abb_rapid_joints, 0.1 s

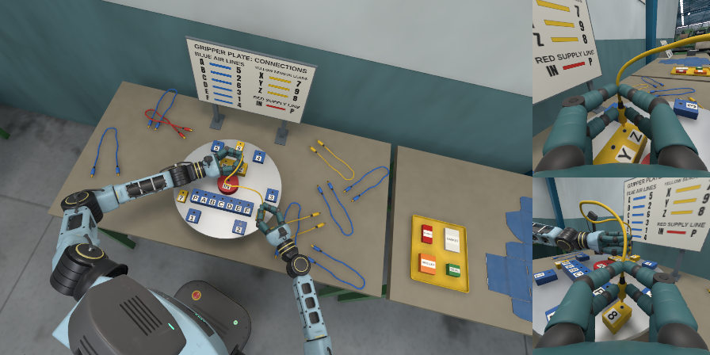R joints 19 42 -47 104 139 -18 -9, 498 -12 958, 47 88 0, 88 -47 3, 0, tips 19 -3 130, 19 9 132, -19 12 131, -19 -10 131. L joints 28 51 -48 95 27 10 110, 613 160 969, 79 -61 0, -60 -79 -13, 0, tips 18 2 130, 19 -12 130, -19 -10 128, -19 12 128. Torso joints 705. Base. Camera 189 -135 1939, 39 16 -91, 52 -85 7
T_ROB_R: MoveAbsJ [19.5,41.6,-46.5,104.5,139.2,-18.5,-9.3], vmax, fine, tool0;
T_ROB_R: g_MoveTo 0.0;
T_ROB_R: Set_thumb [18.6,-2.6,130.3];
T_ROB_R: Set_index [18.6,8.8,131.6];
T_ROB_R: Set_middle [-18.6,12.3,130.7];
T_ROB_R: Set_ring [-18.6,-9.7,130.6];
T_ROB_L: MoveAbsJ [27.6,51.2,-48.3,95.2,26.8,10.0,110.0], vmax, fine, tool0;
T_ROB_L: g_MoveTo 0.0;
T_ROB_L: Set_thumb [18.2,2.2,129.7];
T_ROB_L: Set_index [18.6,-11.8,130.1];
T_ROB_L: Set_middle [-18.6,-10.5,128.2];
T_ROB_L: Set_ring [-18.6,12.1,128.5];
Set_torso [704.8];
Set_base [0.0,0.0,0.0];

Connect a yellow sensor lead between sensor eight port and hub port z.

T_ROB_R: MoveAbsJ [18.7,41.2,-46.0,103.6,139.5,-19.3,-9.8], vmax, fine, tool0;
T_ROB_R: Set_thumb [18.7,18.5,117.2];
T_ROB_R: Set_index [18.6,-26.2,107.7];
T_ROB_R: Set_middle [-18.6,-20.7,109.8];
T_ROB_R: Set_ring [-18.6,22.7,110.0];
T_ROB_L: MoveAbsJ [27.7,51.1,-48.8,94.8,26.7,9.9,110.2], vmax, fine, tool0;
T_ROB_L: Set_thumb [18.2,-17.6,117.3];
T_ROB_L: Set_index [18.6,19.9,110.6];
T_ROB_L: Set_middle [-18.6,13.9,114.0];
T_ROB_L: Set_ring [-18.6,-13.1,113.5];
Set_base [-0.1,0.1,0.0];
